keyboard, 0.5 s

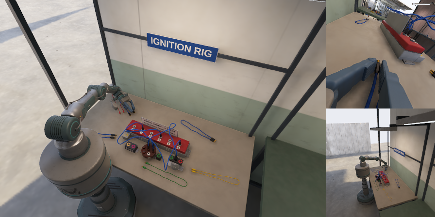R -256 1144 1088, 66 37 -65, -68 -9 -73, 12. Base. Camera 1179, 1 71 70, 100 -2 0

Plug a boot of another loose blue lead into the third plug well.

> d40 r103 s13 i4 e5 j11 x12
